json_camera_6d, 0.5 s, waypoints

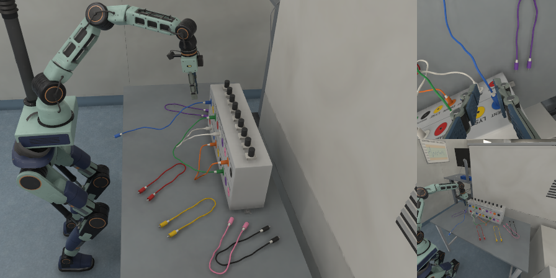R -59 -198 1641, 9 76 65, 5 -65 76, 30. Base. Camera 1972, 5 -77 -64
{"arm": {"position": [-0.059, -0.198, 1.641], "rotation": [-0.995, 0.038, 0.092, 0.045, -0.650, 0.758], "gripper": 0.030}, "base": [0.000, 0.000, 0.000]}

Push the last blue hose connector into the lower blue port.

{"arm": {"position": [-0.145, -0.188, 1.642], "rotation": [-0.732, -0.369, 0.572, 0.680, -0.448, 0.581], "gripper": 0.029}, "base": [0.000, 0.000, 0.000]}
